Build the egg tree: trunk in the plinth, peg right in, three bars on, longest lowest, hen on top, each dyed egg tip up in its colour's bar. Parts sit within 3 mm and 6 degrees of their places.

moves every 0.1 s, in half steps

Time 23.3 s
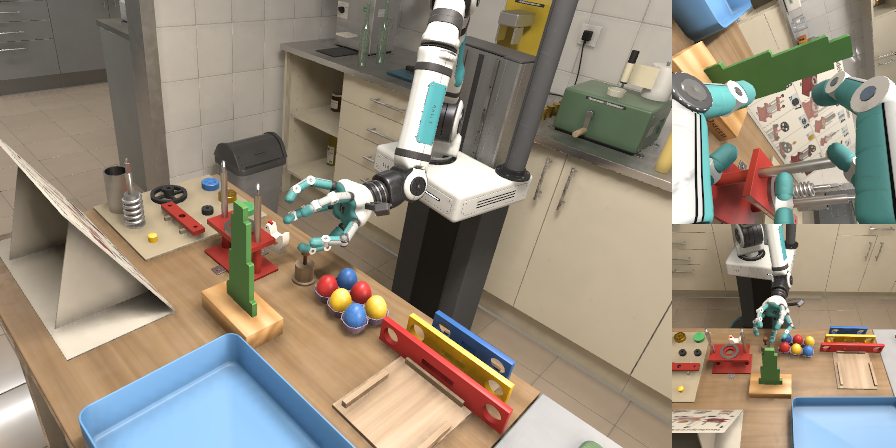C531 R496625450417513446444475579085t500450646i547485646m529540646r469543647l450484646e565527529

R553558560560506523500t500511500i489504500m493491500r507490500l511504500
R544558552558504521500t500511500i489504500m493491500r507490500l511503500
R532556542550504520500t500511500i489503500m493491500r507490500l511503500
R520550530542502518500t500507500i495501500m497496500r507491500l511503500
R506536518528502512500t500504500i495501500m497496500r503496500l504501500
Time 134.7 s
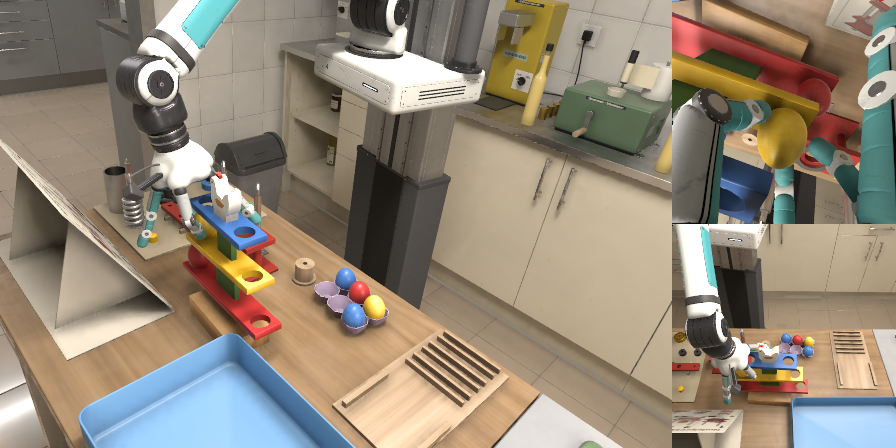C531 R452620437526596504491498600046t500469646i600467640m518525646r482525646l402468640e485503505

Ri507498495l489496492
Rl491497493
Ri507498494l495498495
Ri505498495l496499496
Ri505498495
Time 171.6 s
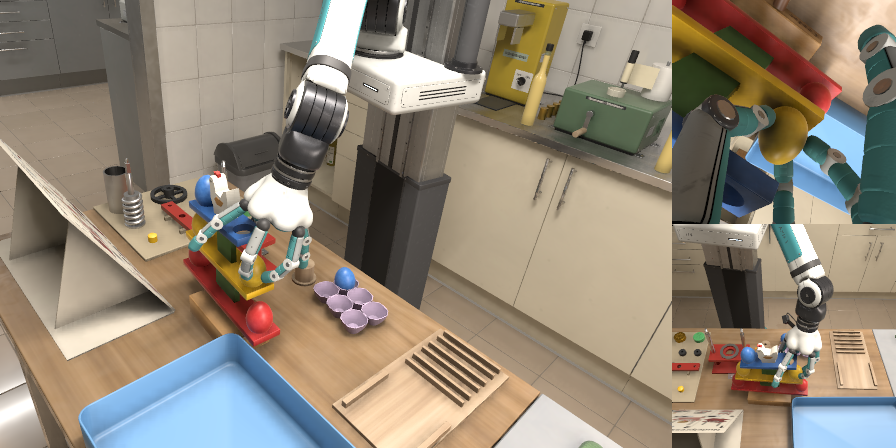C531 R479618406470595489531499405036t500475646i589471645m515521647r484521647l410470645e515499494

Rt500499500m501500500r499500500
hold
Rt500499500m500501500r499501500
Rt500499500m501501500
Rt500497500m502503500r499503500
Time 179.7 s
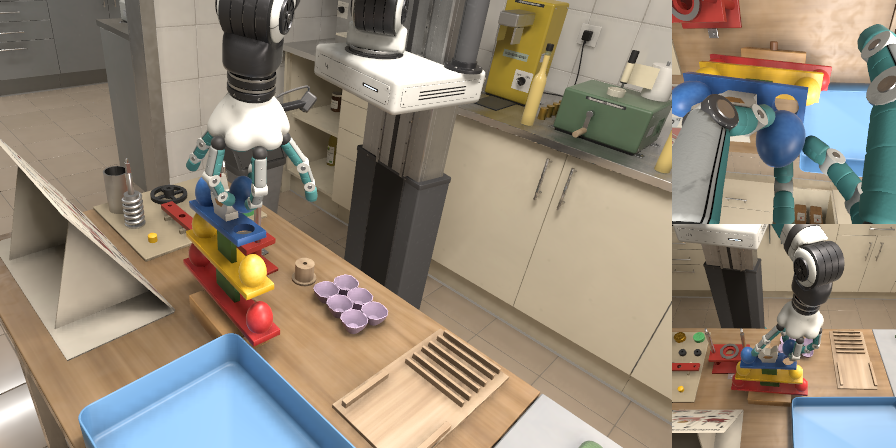C531 R475587409494599512480510402036t500474647i589471645m514520647r484522647l406470644e508498496

hold
R502508502498496504500
R502520504498490506500
R504532506498482510500
R504538506498480512500
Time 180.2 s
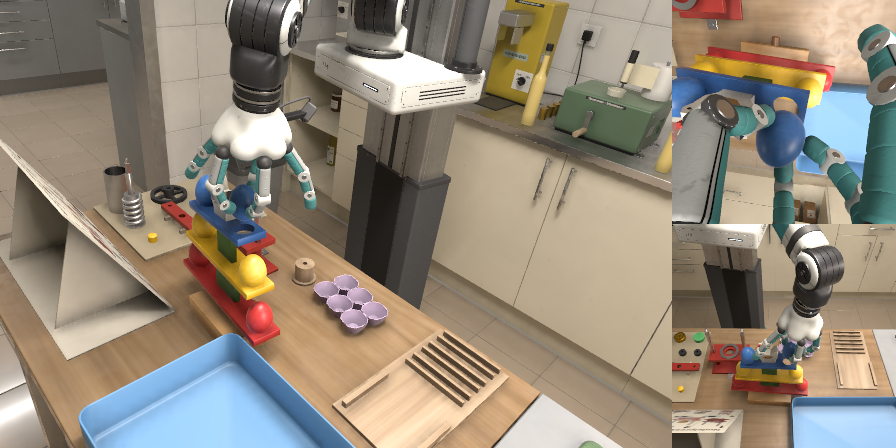C531 R476591409490599510485509402036t500474647i589471645m514520647r484522647l406470644e510498496

R502536508498484510500
R498530508500490506500m496493497l499500499
R498518506
R500512506t500508497m497495498r504493497
Rt500503499m499498499r501498499l500500501
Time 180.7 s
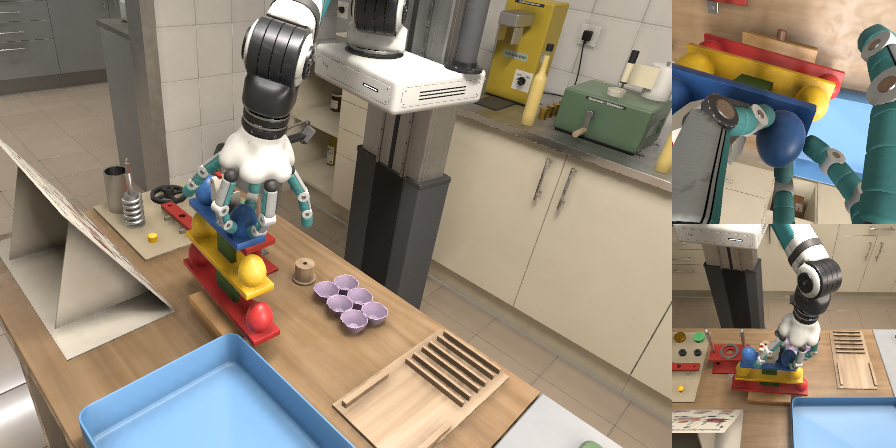C531 R475599409483598509495508400036t500474647i589471645m514520647r484522647l406470643e511498495

Rt500499500m500500499r499500500
Rm500501500r499500500l501500501
Rt500499500m500501500r499500500
Rt500499500m501501500r499501500
Rt500497500m502502500r498503500
Rt500496500m503503500r498503500
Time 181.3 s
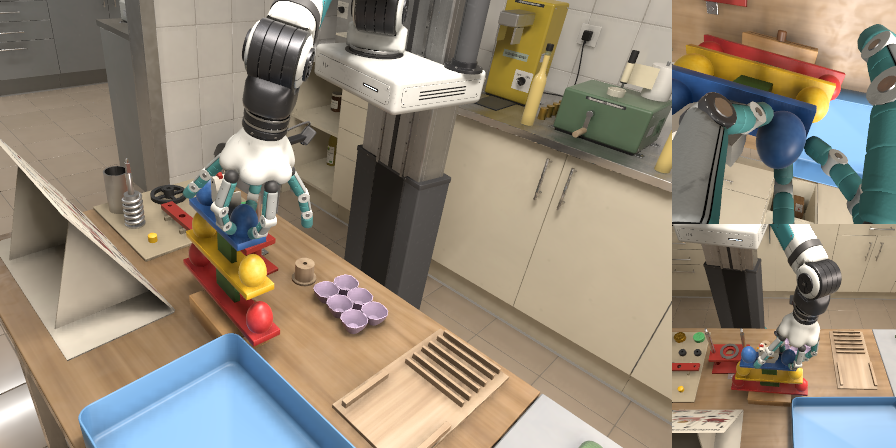C531 R475600410483598509495508400041t500471647i589471645m516522647r482524647l406470644e511498495

Rt500498500m502502500
Ri510497495m502502500r500501500l493498495
Ri513496492r501500500l492498495
Ri517495490l487496490
Ri515495489
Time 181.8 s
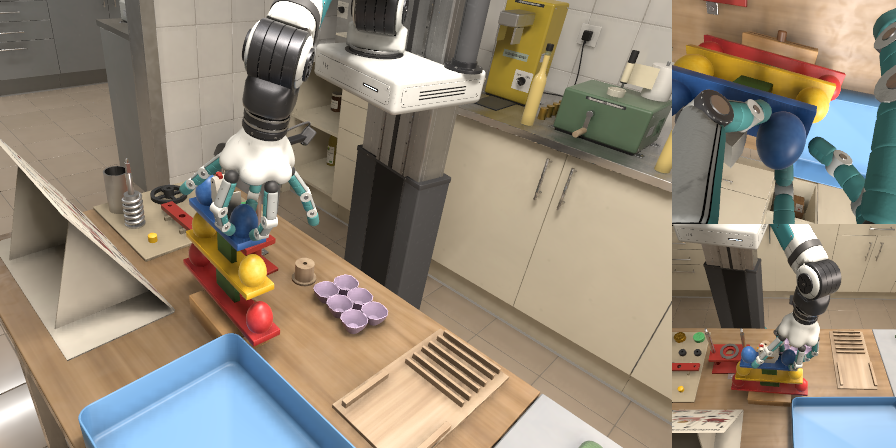C531 R475600410483598509495508400046t500469647i601467638m518525647r481526647l398467638e511498495

Ri511497492
Ri505498495l494498495
Rl494498495
Ri504499497l495498496
Ri503499498l496499497
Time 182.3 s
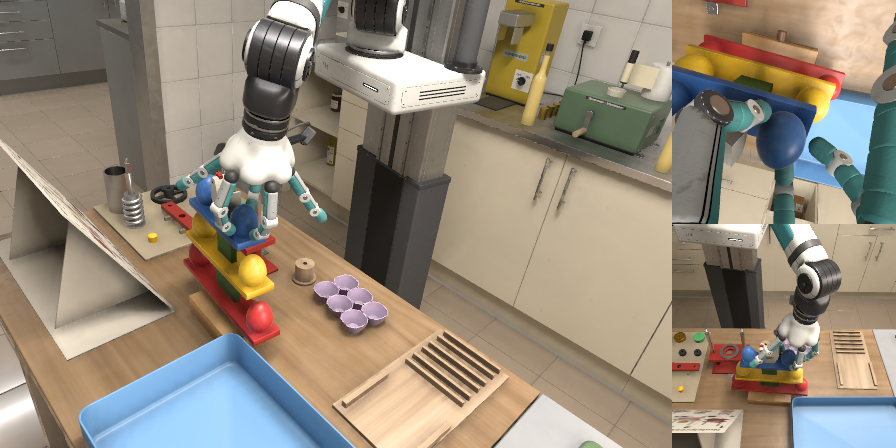C531 R475600410483598509495508400046t500469647i609464633m518525647r482526647l394466635e511498495

R502496502i504499496l496499497
R502492502i502500498l496499496
R502486504i501500499l496498496
R502482504i503499497
R502482502i503499497
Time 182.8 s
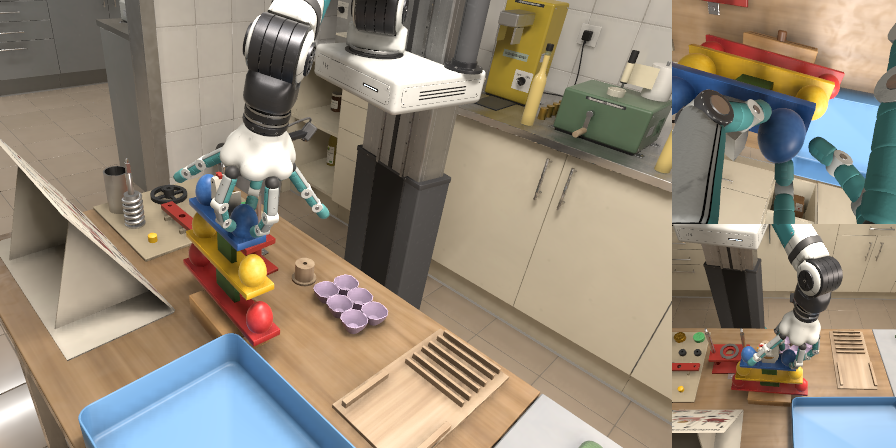C531 R476598410483598509495508400046t500469647i611464631m518525647r482526647l389464631e511497496

R504480500
R504480502
R506478504
R512476506500498500500
R520474508
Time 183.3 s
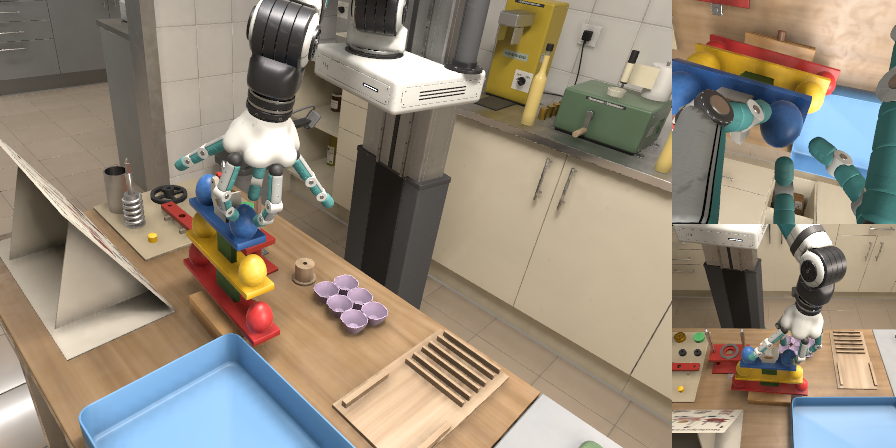C531 R477593409483598509495508400046t500469647i612464630m518525647r482526647l388463630e512495497

R538470518500498500500
R558466529500496500500
R578464543500498500500
R590464553
R595466557500502500500
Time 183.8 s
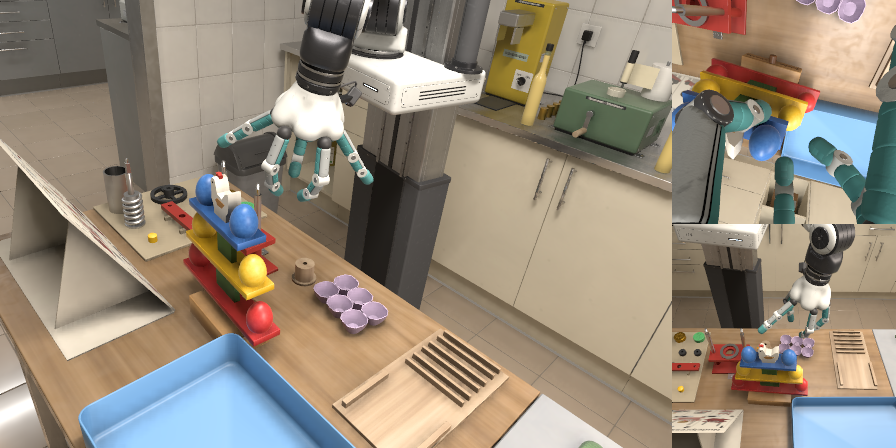C531 R492585416483598508497508400046t500469647i612464630m518525647r482526647l388463630e520483505

R590470555
R568478545500504498500
R544486532
R520492516
hold
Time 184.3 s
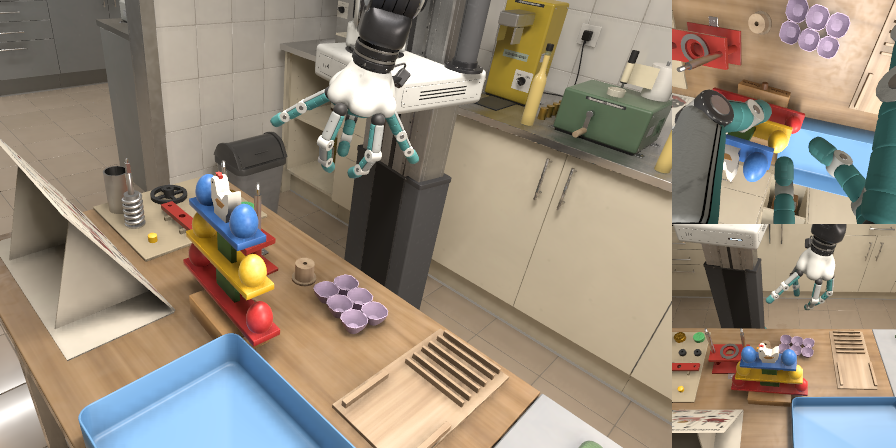C531 R510580427483598508495507400046t500469647i612464630m518525647r482526647l388463630e527474514

hold
hold
hold
hold
hold
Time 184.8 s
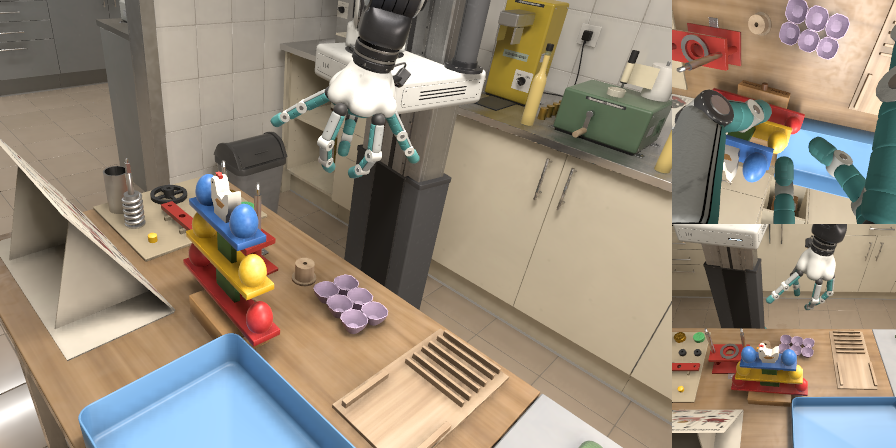C531 R510580427484598508495508400046t500469647i612464630m518525647r482526647l388463630e527474514

hold
hold
hold
hold
hold
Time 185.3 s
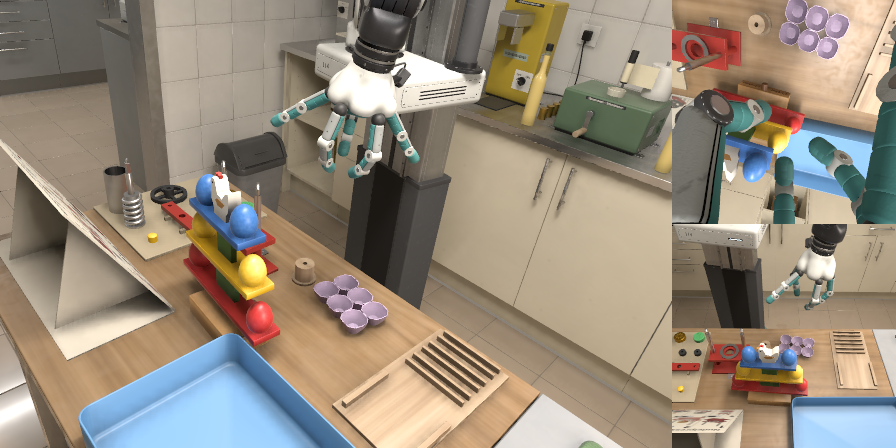C531 R510580427484598509495508400046t500469647i612464630m518525647r482526647l388463630e527474514

done
